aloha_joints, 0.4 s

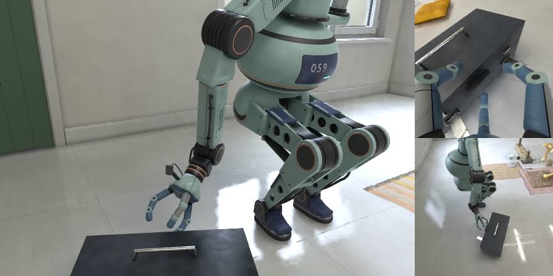R joints 75 116 70 -18 -69 145, 25 -499 167, 37 -74 -56, -83 1 -56, 80, tips 0 -50 147, 40 24 147, -40 23 147. Torso joints 14. Camera 722 -774 677, -81 47 -34, 50 87 0
[1.317, 2.025, 1.218, -0.317, -1.198, 2.529, 0.56, 0.000, -0.050, 0.147, 0.040, 0.024, 0.147, -0.040, 0.023, 0.147, 0.014]

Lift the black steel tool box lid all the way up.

[1.294, 2.040, 1.175, -0.299, -1.172, 2.541, 0.59, 0.000, -0.050, 0.147, 0.043, 0.025, 0.146, -0.043, 0.025, 0.146, 0.014]
